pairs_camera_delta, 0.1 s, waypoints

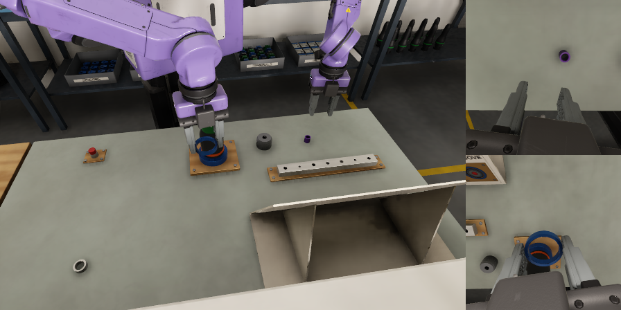R -59 -27 597, 2 70 72, -95 23 -19, 49. L 260 -133 824, 1 69 72, -100 -2 4, 42. Base. Camera 601, -2 -69 -72

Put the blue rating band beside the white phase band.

R: position x=-1 y=-59 z=+14 rotation rx=+0.4 ry=-0.2 rz=+0.3 grip=-10 | L: position x=+0 y=+0 z=+1 rotation rx=+0.1 ry=+0.2 rz=+0.0 | base forward=+0 left=+0 turn_left=-0.1
